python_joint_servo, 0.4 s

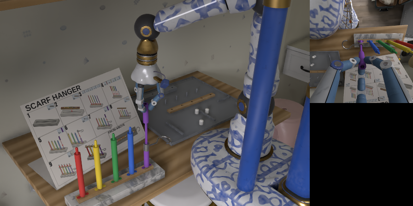R joints 14 -6 65 115 6 66 -11, 256 280 281, 1 2 -100, 51 86 3, 12, tips 0 -12 146, 13 8 146, -12 7 146. Torso joints 587. Base. Camera -531 822 834, 70 -51 -49, -59 -81 0
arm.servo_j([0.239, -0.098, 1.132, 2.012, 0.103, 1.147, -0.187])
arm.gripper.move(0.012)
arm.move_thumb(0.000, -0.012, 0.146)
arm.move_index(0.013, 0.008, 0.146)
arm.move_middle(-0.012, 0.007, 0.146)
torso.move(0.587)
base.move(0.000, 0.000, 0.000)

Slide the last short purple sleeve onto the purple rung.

arm.servo_j([0.237, -0.057, 1.158, 2.049, 0.064, 1.090, -0.147])
arm.gripper.move(0.000)
arm.move_thumb(0.000, -0.003, 0.142)
arm.move_index(0.002, 0.000, 0.140)
arm.move_middle(-0.003, 0.003, 0.142)
